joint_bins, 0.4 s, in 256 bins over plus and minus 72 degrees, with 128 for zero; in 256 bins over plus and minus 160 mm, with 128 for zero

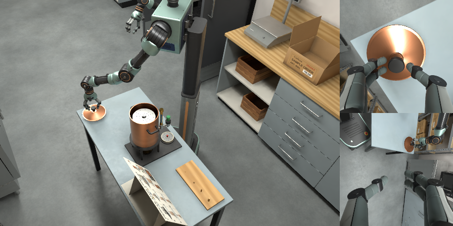R joints 4 39 132 70 -95 -22, 415 -197 1206, 22 53 -82, 43 70 57, 35, tips 0 -27 145, 12 25 147, -12 25 147. L joints 28 7 42 6 -71 19, 533 306 845, -1 0 -100, -91 -41 1, 42, tips 0 31 146, 12 -29 147, -12 -29 146. Torso joints 932. Base. Camera -371 1567 2363, 17 -66 -73, -96 -29 3

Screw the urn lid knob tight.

128 128 128 128 128 128 71 128 128 128 128 128 128 128 128 128 128 128 128 128 128 213 86 128 128 128 128 128 128 128 128 128 128 128 128 128
